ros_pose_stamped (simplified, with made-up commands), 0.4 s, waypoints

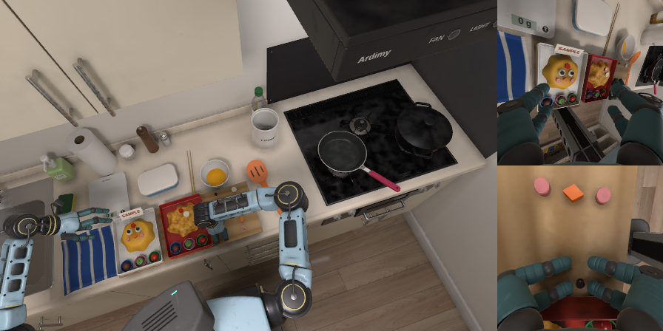R 404 -84 890, 0 -14 -99, -100 0 0, 17, tips 18 -17 108, 19 16 108, -19 17 108, -19 -17 108. L 482 298 1110, 9 -52 -85, 15 -83 53, 86, tips 19 51 131, 19 -51 131, -19 -51 131, -19 51 131. Base. Camera 60 -159 2061, 44 -9 -89, -30 -95 -5
right_pose: {position: {x: 0.4036, y: -0.0837, z: 0.8899}, orientation: {x: 0.704, y: -0.706, z: 0.050, w: 0.049}}
right_gripper: {position: 0.0172}
right_thumb: {thumb_x: 0.0185, thumb_y: -0.0173, thumb_z: 0.1084}
right_index: {index_x: 0.0186, index_y: 0.0161, index_z: 0.1078}
right_middle: {middle_x: -0.0186, middle_y: 0.0166, middle_z: 0.1076}
right_ring: {ring_x: -0.0186, ring_y: -0.0165, ring_z: 0.1077}
left_pose: {position: {x: 0.4818, y: 0.2976, z: 1.1103}, orientation: {x: 0.958, y: 0.086, z: 0.022, w: 0.275}}
left_gripper: {position: 0.0862}
left_thumb: {thumb_x: 0.0190, thumb_y: 0.0514, thumb_z: 0.1306}
left_index: {index_x: 0.0186, index_y: -0.0510, index_z: 0.1309}
left_middle: {middle_x: -0.0186, middle_y: -0.0512, middle_z: 0.1310}
left_ring: {ring_x: -0.0186, ring_y: 0.0515, ring_z: 0.1312}
base: {forward: 0.0000, left: 0.0000, turn_left: 0.000}

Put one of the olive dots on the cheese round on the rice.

right_pose: {position: {x: 0.4029, y: -0.0841, z: 0.8855}, orientation: {x: 0.699, y: -0.711, z: 0.049, w: 0.049}}
right_gripper: {position: 0.0208}
right_thumb: {thumb_x: 0.0185, thumb_y: -0.0190, thumb_z: 0.1092}
right_index: {index_x: 0.0186, index_y: 0.0186, index_z: 0.1091}
right_middle: {middle_x: -0.0186, middle_y: 0.0210, middle_z: 0.1113}
right_ring: {ring_x: -0.0186, ring_y: -0.0200, ring_z: 0.1104}
left_pose: {position: {x: 0.4818, y: 0.2978, z: 1.1103}, orientation: {x: 0.957, y: 0.084, z: 0.023, w: 0.277}}
left_gripper: {position: 0.0865}
left_thumb: {thumb_x: 0.0189, thumb_y: 0.0516, thumb_z: 0.1306}
left_index: {index_x: 0.0186, index_y: -0.0516, index_z: 0.1307}
left_middle: {middle_x: -0.0186, middle_y: -0.0513, middle_z: 0.1308}
left_ring: {ring_x: -0.0186, ring_y: 0.0512, ring_z: 0.1310}
base: {forward: 0.0000, left: 0.0001, turn_left: 0.000}
